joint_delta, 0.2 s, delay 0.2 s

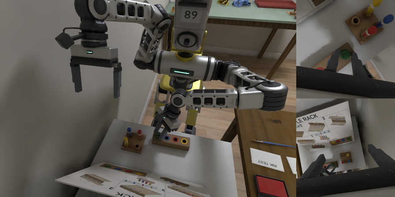R joints 159 -23 140 66 -135 -86 -24, 501 -210 384, 43 5 -90, 4 -100 -3, 110. L joints 114 18 -105 114 -93 59 -126, 397 -44 59, 30 -29 -91, -70 -71 -1, 31. Torso joints 233. Base. Camera 769 26 689, -66 -21 -72, -28 96 -2

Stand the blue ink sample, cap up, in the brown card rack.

R500500500500500500500500 L516501521490532519486500 B500500500
